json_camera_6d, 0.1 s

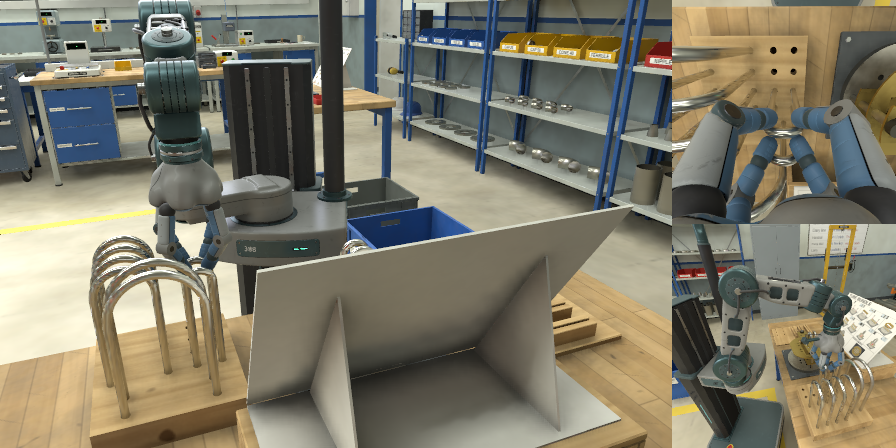R -220 53 841, 2 93 38, 91 14 -39, 26, tips 0 -23 158, 24 0 158, 0 22 158, -24 0 158. Base. Camera 561, -2 -93 -37
{"arm": {"position": [-0.220, 0.053, 0.841], "rotation": [0.417, -0.350, 0.838, 0.909, 0.144, -0.392], "gripper": 0.026, "thumb": [0.000, -0.023, 0.158], "index": [0.024, 0.000, 0.158], "middle": [0.000, 0.022, 0.158], "ring": [-0.024, 0.000, 0.158]}, "base": [0.000, 0.000, 0.000]}

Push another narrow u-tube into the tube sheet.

{"arm": {"position": [-0.220, 0.054, 0.842], "rotation": [0.417, -0.349, 0.839, 0.909, 0.143, -0.392], "gripper": 0.017, "thumb": [0.000, -0.018, 0.158], "index": [0.019, 0.000, 0.158], "middle": [0.000, 0.016, 0.158], "ring": [-0.019, 0.000, 0.158]}, "base": [0.000, 0.000, 0.000]}
